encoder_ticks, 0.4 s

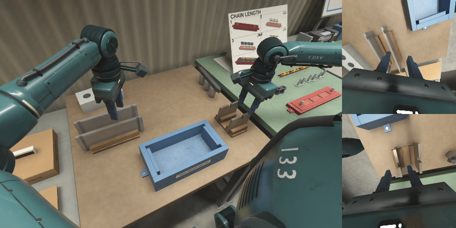R joints 82 67 -84 126 -93 90 -27, 363 -258 138, 0 0 -100, 100 -7 0, 44. L joints 92 33 -86 87 90 -96 109, 513 160 191, 0 2 -100, -82 57 1, 44. Torso joints 407. Base. Camera 107 212 572, 59 -36 -72, -50 -87 2
2979,2806,1093,3477,986,3078,1737,44,3089,2429,1075,3036,3073,951,3283,44,407,0,0,2048

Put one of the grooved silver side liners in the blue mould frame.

2979,2806,1093,3477,986,3078,1738,44,3069,2432,1070,3012,3056,971,3349,44,407,0,0,2048
